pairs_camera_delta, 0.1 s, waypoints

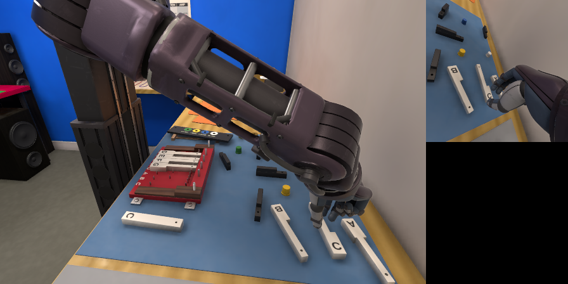R 179 122 370, 2 89 46, 78 -30 54, 17, tips 13 24 104, 19 54 106, 5 55 105, -8 34 56, -18 33 50. Base. Camera 374, -2 -89 -46

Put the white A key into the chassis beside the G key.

position x=+27 y=+1 z=-3 rotation rx=+0.3 ry=+9.6 rz=+5.0 grip=-1 thumb thumb_x=-1 thumb_y=+1 thumb_z=+0 index index_x=+0 index_y=+0 index_z=+0 middle middle_x=+0 middle_y=-1 middle_z=+0 ring ring_x=+0 ring_y=+0 ring_z=+0 little little_x=+1 little_y=+0 little_z=+0 | base forward=+0 left=-1 turn_left=+0.1
